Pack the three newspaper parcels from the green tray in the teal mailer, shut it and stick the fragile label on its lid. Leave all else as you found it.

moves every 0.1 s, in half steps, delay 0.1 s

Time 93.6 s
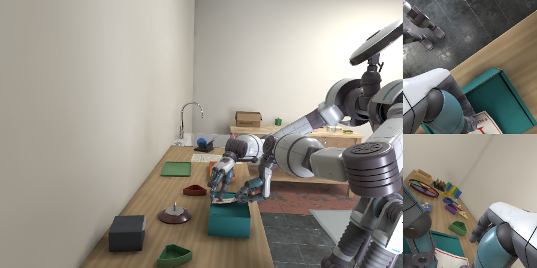C511 R522620522478591464452458423031t521523653i522594655m508554593e601600661 L544623527414550506450414504000t522451652i525436655m509444578e612556425

R500512500
hold
R499510498
Rt499498501
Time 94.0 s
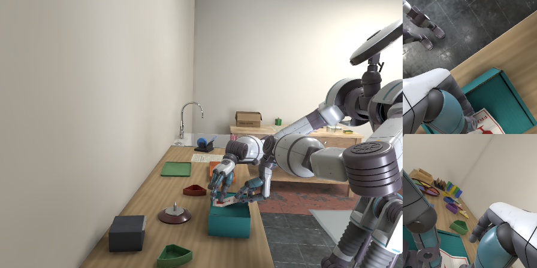C511 R523622522478591465452458423029t522524653i522594655m508554593e601600660 L544623527414550506450413504000t522451653i525436655m509444578e612556425

hold
Rt499497501 Lt502490497i501509497
L497498500t501497499i501503499
R497510500t499496501 Lt500501500i500499500
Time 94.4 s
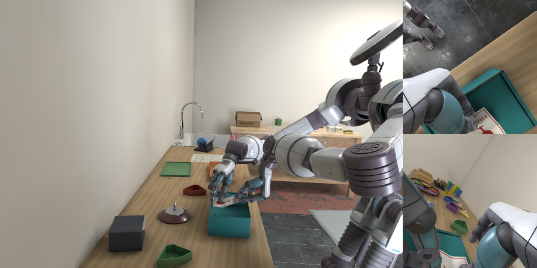C511 R523622522478591465451458423029t522525653i522594655m508554593e601600660 L545623527414550506450414504000t522452653i525436655m509444578e612556425

L496496501
Rt499495501 L494496499t500499500
L494494499t500499500
L494494499t500501500i500499500
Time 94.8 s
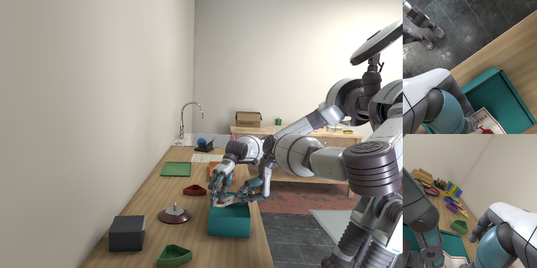C511 R523622522478591465451458423029t522525654i522594655m508554593e601600660 L544622527414550506450414504000t522453653i525434655m509444578e611556425

Rt499494500 L497494500t500505499i499495499
Rt498494500 L500496500t500510500i499488499m500501506
Rt498493500 L506494501t500508500i499487499m500500506
L513492500t500503501i499491499m500501510
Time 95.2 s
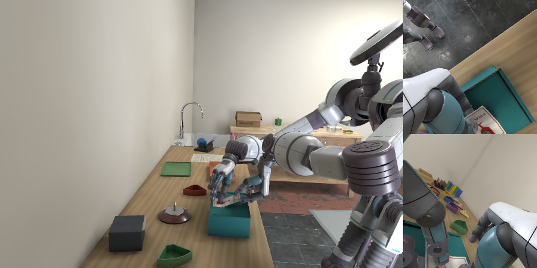C511 R523622522478591465451458423029t522524653i522594655m508554593e601600660 L543621527414550506450413504001t522458652i524428655m509445580e611555425

L517492499i499496499
R498512501t496494500 L516494497m500499504
Rt495494500 L510498500t499499500i499502500m500500503
Rt494494500 L507500499i499504500m500500503
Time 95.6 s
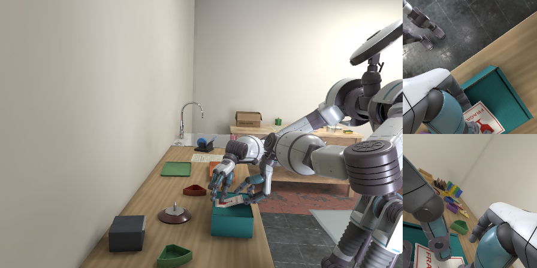C511 R523622521478591465451458423031t524523653i522594655m508554593e601600660 L545619527413550506450413504009t522461653i523417654m509446590e612555424

Li500505500
Rt493495501 Li500505500
Li500504500m500500501
Rt492495501 Li500503500
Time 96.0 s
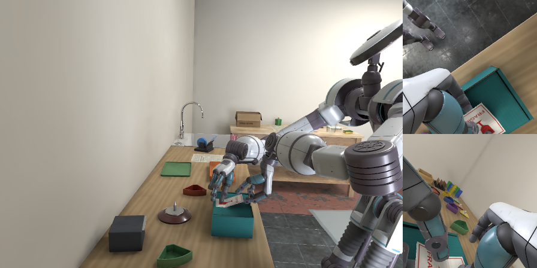C511 R523622521478591464451458423031t524523653i522594655m508554593e601600660 L546619527414550506450413504006t521460653i523422655m509446592e612555424

Rt492494500 L500500500i500503500
Rt492494500
Li500502499
Rt492494499 L500500500
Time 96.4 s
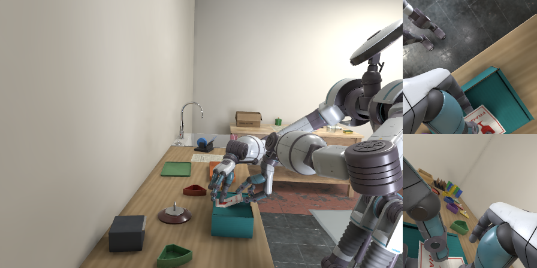C511 R523621521478591464451458423030t522523654i522594655m508554593e601600660 L547619527414550506450413504005t521460653i524424655m509446593e612555424

L503498500
L504498499
Rt494493500 Li500499500
hold
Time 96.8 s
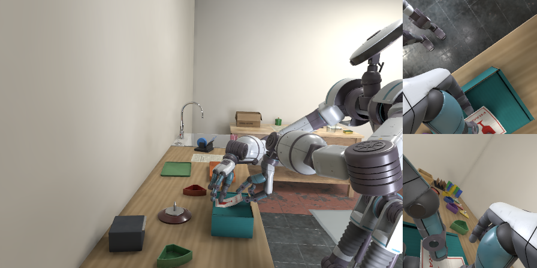C511 R523622521478591464451458423030t520524653i522594655m508554593e601601660 L547619527414550506450413504005t521460653i524425654m509446593e612555424

hold
Rt496492501
hold
hold
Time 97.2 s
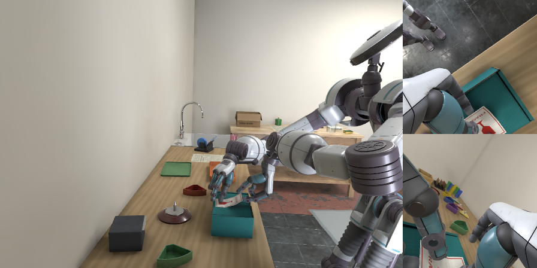C511 R523622521478591464451458423030t520524653i522594655m508554593e601601660 L547619527414550506450413504005t521460653i524424654m509446593e612555424

R498504501 L510500502i500499501e500494497
R506496501t497492500 L523496502t500501500i499498501
R526494500e507500512 L534490501
R544498500e515508516 L543488499t500501500i500499500
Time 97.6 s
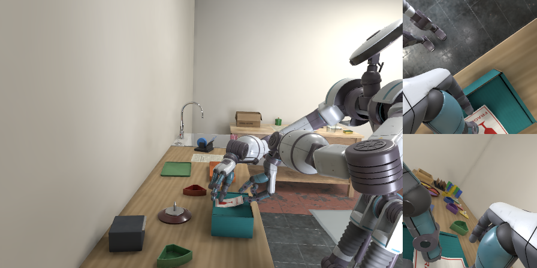C511 R524621521478591465451458423035t517518653i522594655m508554593e601600660 L550618527414550506450414504006t521461653i523423655m509446593e612554424

R544504497t501499500 L539484491t500502500i500499500
R535512495t504504500 L526484481t500501500
R517514496t505506500 L510482468t500503500i499497500
R506514498t505505500 L500480456t501500500i500500499
